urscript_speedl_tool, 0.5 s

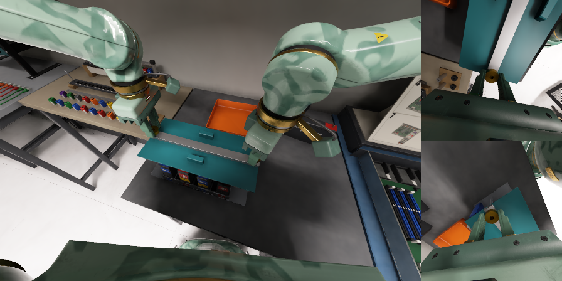R 112 297 177, 0 100 0, -63 0 -77, 29. L -164 299 266, -1 100 0, -20 -1 -98, 27. Base. Head 4 53. Camera 454, 0 80 60, 100 0 0

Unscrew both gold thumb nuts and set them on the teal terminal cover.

speedl(in_tool([-0.024, -0.027, -0.037, 0.00, 0.00, 0.13]), a=5) # right
rq_move(255) # right
speedl(in_tool([0.015, -0.035, -0.030, 0.01, 0.00, 0.13]), a=5) # left
rq_move(255) # left
set_base([0.000, 0.000, 0.000])
set_head([0.00, 0.00])
